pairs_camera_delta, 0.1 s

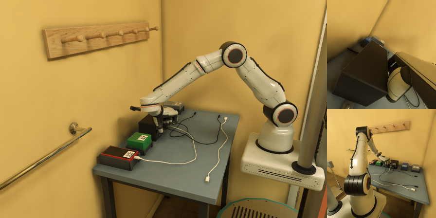R 6 119 1330, 11 84 54, 44 -52 73, 0, tips 19 53 153, 26 84 156, 9 64 89, -14 60 80, -31 59 72. Base. Camera 620, -2 -93 -36

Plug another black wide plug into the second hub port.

position x=-3 y=-1 z=+1 rotation rx=-0.1 ry=+0.3 rz=-0.8 thumb thumb_x=+2 thumb_y=-2 thumb_z=+0 index index_x=+0 index_y=+1 index_z=+0 middle middle_x=+0 middle_y=-1 middle_z=+0 ring ring_x=+0 ring_y=-1 ring_z=+1 little little_x=+0 little_y=-1 little_z=+1 | base forward=+0 left=+0 turn_left=+0.0
